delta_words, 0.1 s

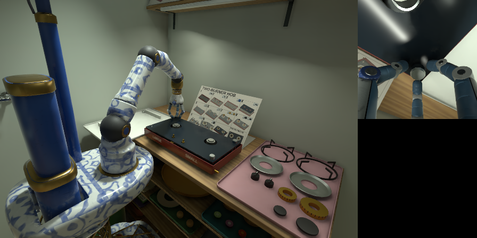R 2 438 1108, 2 100 0, -78 1 63, 35, tips 0 -26 146, 22 13 146, -22 13 146. Base. Camera 527, 2 38 92, 100 -4 0

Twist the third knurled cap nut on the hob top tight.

R up 1 ccw 25 close 1t500500500i500500500m500500500 B500500500
